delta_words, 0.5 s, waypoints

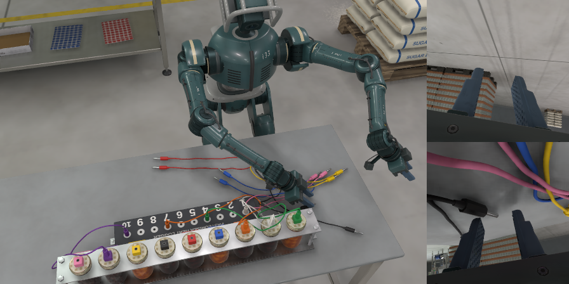R 345 1202 749, 71 70 -9, 12 1 99, 36. L 679 1091 790, 70 70 -11, 14 1 99, 36. Base. Camera 2050, 0 76 65, 100 1 0

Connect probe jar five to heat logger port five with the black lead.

R left 14 down 3 near 8 ccw 1 L down 1 B500500500
